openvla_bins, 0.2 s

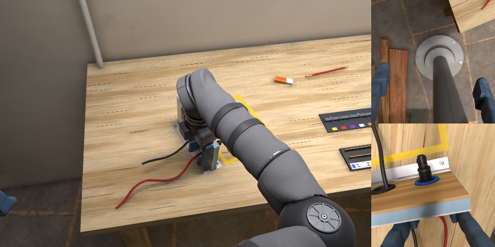R 35 80 832, 3 58 81, 46 71 -53, 32. L -365 116 537, 0 60 80, 91 33 -24, 124. Camera 1638, 0 -60 -80

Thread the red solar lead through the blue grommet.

125 119 114 127 128 128 66 128 128 128 128 128 128 255
